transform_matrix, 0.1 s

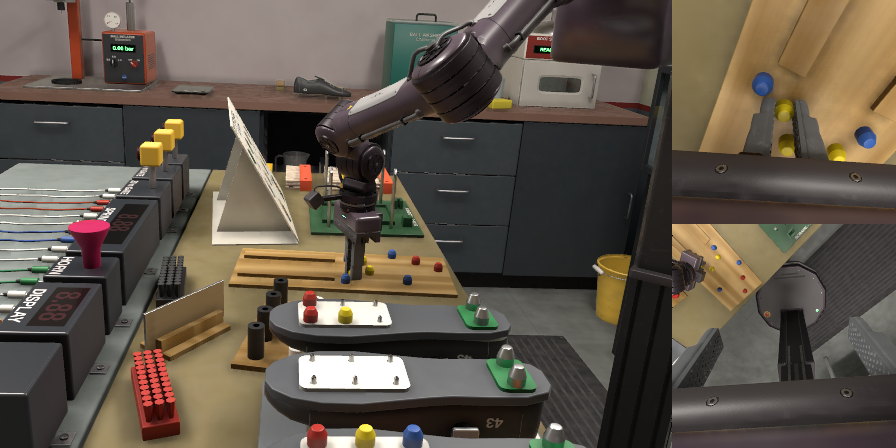R 376 23 589, 0 0 -100, 0 -100 0, 110. L 373 319 20, 0 0 -100, 84 -55 0, 15. Base. Camera -238 1269 487, 54 -78 -32, -81 -58 5
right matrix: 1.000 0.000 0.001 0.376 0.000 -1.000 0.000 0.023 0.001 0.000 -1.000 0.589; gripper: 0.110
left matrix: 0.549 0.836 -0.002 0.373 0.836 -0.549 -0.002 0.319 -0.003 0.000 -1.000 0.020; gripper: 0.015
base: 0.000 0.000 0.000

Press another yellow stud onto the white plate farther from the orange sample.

right matrix: 1.000 0.000 0.000 0.376 0.000 -1.000 -0.001 0.023 0.000 0.001 -1.000 0.589
left matrix: 0.549 0.836 -0.002 0.373 0.836 -0.549 -0.002 0.319 -0.003 -0.001 -1.000 0.023; gripper: 0.000
